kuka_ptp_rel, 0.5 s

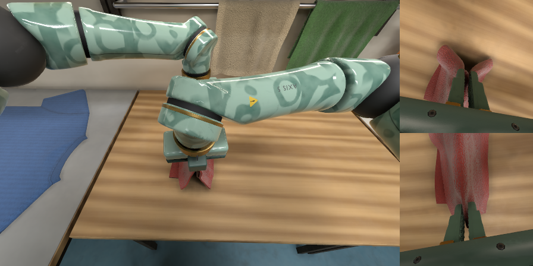R joints 113 12 -88 119 -138 115 62, 444 10 98, 26 2 -97, 10 -99 1, 8. L joints 126 5 -111 73 -95 93 38, 598 10 97, 0 0 -100, 8 -100 0, 8. Torso joints 147. Base. Head 0 48. Camera 239 0 425, 67 0 -74, 0 -100 0

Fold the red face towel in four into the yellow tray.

R: PTP_REL {A1 0.75, A2 6.24, A3 1.05, A4 5.78, A5 4.16, A6 -5.70, A7 -13.90}
R: GRIP(5.8)
L: PTP_REL {A1 2.06, A2 6.93, A3 0.58, A4 10.37, A5 -1.10, A6 -0.60, A7 20.56}
L: GRIP(4.4)
